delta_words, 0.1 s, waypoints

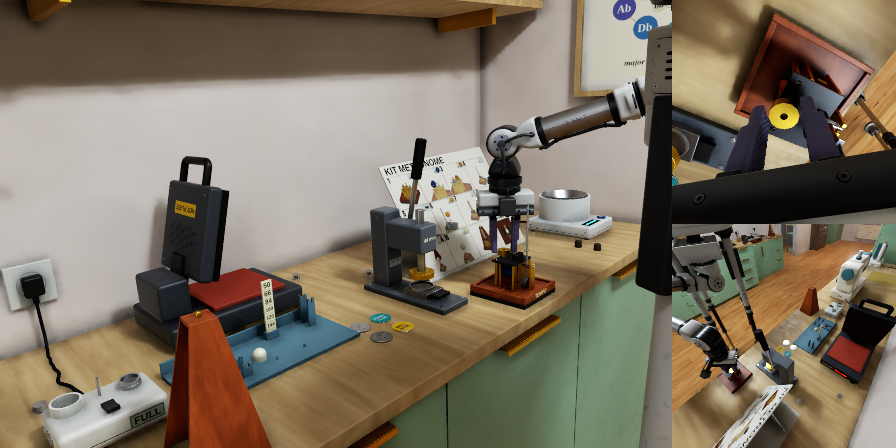R 338 344 1077, 0 100 0, 99 0 -15, 30. Camera 446, -2 24 97, 100 7 0

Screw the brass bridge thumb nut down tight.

R left 1 ccw 14 open 1
